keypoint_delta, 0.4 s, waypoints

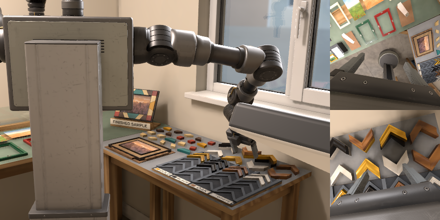R 354 559 1565, 34 89 32, 69 0 -73, 95. L -550 121 1697, 0 100 0, 100 0 8, 110. Base. Camera 619, 0 23 97, 100 -2 0

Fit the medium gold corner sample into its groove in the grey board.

R589507523497500501501500505 L500500500 B500500500
